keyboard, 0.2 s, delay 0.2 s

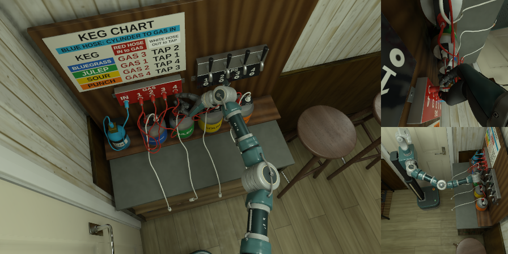R -52 938 570, -91 7 42, -9 93 -35, 15, tips 14 31 124, 24 60 127, 6 62 125, -10 42 64, -22 39 58. Base. Camera 2057, 0 91 42, 100 0 0

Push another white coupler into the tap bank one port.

> d30 r6 s20 z13 thumb 0 1 1 index -1 -1 0 ring 0 -1 1 B 0 0 -0.1
